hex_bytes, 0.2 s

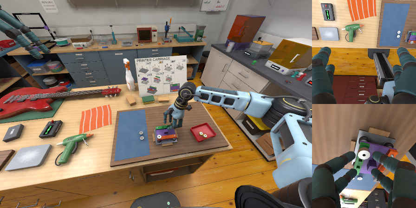R 78 489 328, -26 96 -12, 41 0 -91, 29, tips 19 -22 131, 19 22 131, -19 22 131, -19 -21 131. L -372 97 282, 0 100 0, 98 0 17, 112, tips 19 66 131, 19 -66 131, -19 -66 131, -19 66 131. Base. Head -10 45. Camera 1448, 0 71 70, 100 0 0

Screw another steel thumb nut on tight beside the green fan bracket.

80F8567FA6698052CEBED80080080080080080080080C802800800800800800800800800800000800800800800800800800800800800800800800800800800800
